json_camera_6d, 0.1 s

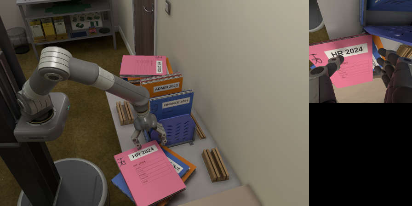R -21 199 1306, 18 83 53, 95 -28 10, 97, tips 0 -61 176, 30 59 178, 0 59 178, -30 57 178. Base. Camera 1181, 1 -74 -67
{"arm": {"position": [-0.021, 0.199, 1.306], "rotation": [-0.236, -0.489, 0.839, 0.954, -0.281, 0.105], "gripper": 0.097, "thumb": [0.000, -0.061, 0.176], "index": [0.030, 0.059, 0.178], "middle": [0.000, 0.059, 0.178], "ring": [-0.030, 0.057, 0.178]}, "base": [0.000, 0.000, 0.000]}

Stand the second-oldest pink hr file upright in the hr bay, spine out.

{"arm": {"position": [-0.033, 0.195, 1.314], "rotation": [-0.083, -0.483, 0.872, 0.975, -0.222, -0.031], "gripper": 0.086, "thumb": [0.000, -0.054, 0.176], "index": [0.030, 0.054, 0.178], "middle": [0.000, 0.054, 0.178], "ring": [-0.030, 0.052, 0.178]}, "base": [0.000, 0.000, 0.000]}
